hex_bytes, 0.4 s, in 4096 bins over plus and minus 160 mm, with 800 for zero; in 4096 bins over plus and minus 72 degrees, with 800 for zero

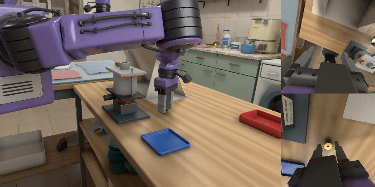R 103 302 763, 0 100 0, 57 0 82, 44. L -170 69 1007, 0 100 0, 68 0 -74, 94. Base. Camera 328, 1 31 95, 100 -2 0

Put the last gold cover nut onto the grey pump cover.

7FF80082F8008008008977F8805801800800800000800800800
